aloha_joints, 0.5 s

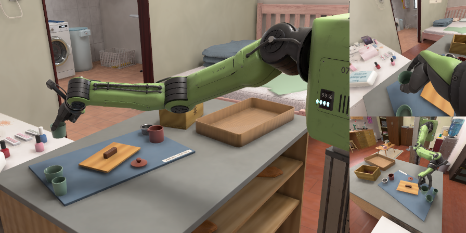R joints 29 56 59 -79 122, 460 -763 176, 46 -43 -77, -68 -73 0, 29, tips 16 16 124, 15 76 125, 6 45 63, -10 43 55. Torso joints 698. Base. Camera 753 397 608, -51 -79 -35, -83 56 -5
[0.499, 0.985, 1.037, -1.371, 2.127, 0.30, 0.016, 0.016, 0.124, 0.015, 0.076, 0.125, 0.006, 0.045, 0.063, -0.010, 0.043, 0.055, 0.698, 0.000, 0.000, 0.000]

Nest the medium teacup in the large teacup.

[0.475, 0.947, 1.091, -1.339, 2.096, 0.15, 0.016, 0.028, 0.122, 0.016, 0.064, 0.123, 0.006, 0.045, 0.063, -0.010, 0.043, 0.055, 0.698, 0.000, 0.000, 0.000]
